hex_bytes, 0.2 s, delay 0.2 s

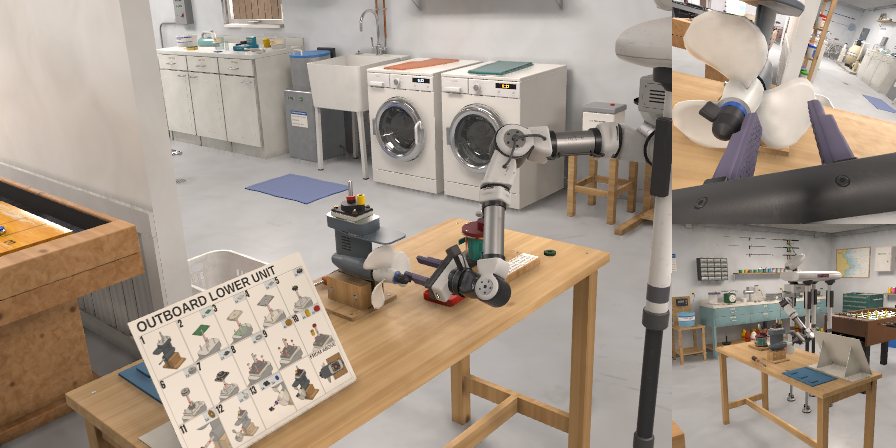R 143 732 1718, -70 0 71, 63 -46 62, 44. Base. Camera 858, -2 33 94, 100 7 0

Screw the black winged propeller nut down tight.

8067328038038037D7999800800800
